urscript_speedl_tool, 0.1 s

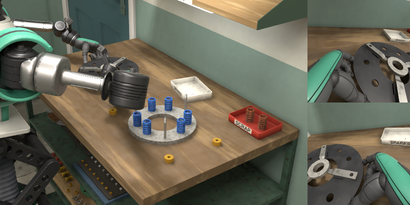R -131 756 1507, -34 68 65, 89 1 45, 64, tips 10 -7 124, 14 101 125, 6 44 75, -10 40 66, -21 39 60. L -231 757 1699, 35 67 -66, -88 -1 -47, 61, tips 12 5 124, 14 -99 125, 6 -44 75, -10 -40 67, -22 -39 60. Base. Camera 796, 0 48 87, 100 0 0

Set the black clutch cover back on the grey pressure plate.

speedl(in_tool([0.000, 0.000, 0.000, 0.00, 0.00, 0.00]), a=5) # right
rq_move(129) # right
set_thumb([-0.016, 0.033, 0.001]) # right
set_index([-0.012, -0.032, 0.002]) # right
set_middle([0.000, 0.000, -0.015]) # right
set_ring([0.000, -0.001, -0.020]) # right
set_little([0.005, 0.000, -0.019]) # right
speedl(in_tool([0.000, 0.000, 0.000, 0.00, 0.00, 0.00]), a=5) # left
rq_move(96) # left
set_thumb([0.000, 0.000, 0.000]) # left
set_index([0.000, 0.000, 0.000]) # left
set_middle([0.000, 0.000, 0.000]) # left
set_ring([0.000, 0.000, 0.000]) # left
set_little([0.000, 0.000, 0.000]) # left
set_base([0.000, 0.000, 0.00])
